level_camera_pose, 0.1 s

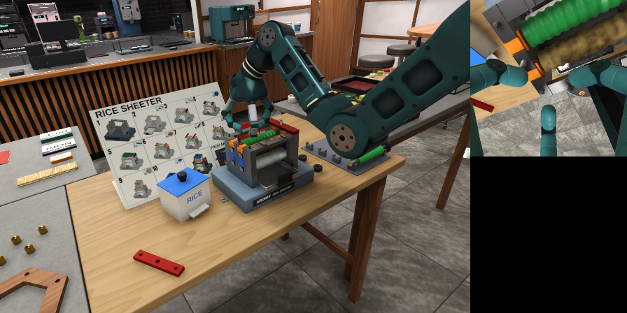R 18 311 692, -1 100 0, 92 0 -40, 48, tips 0 -32 136, 27 16 136, -28 16 136. Base. Camera 1311, -3 48 87, 100 7 0
R505578423499600500592500460048t500500500i500500500m500500500 B500500500

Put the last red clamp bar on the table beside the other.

R514577432499600500591500458048
